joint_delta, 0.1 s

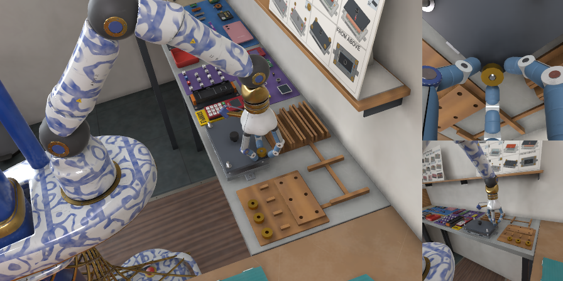R joints 25 32 13 106 -11 44 -19, 494 -114 904, -1 -1 -100, 97 24 -1, 32, tips 0 -24 147, 21 12 146, -21 12 147. Torso joints 541. Base. Camera 189 -841 1695, 18 72 -68, 91 -38 -17

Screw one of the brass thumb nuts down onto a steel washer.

R566512586501430508263501i499500500m500500500
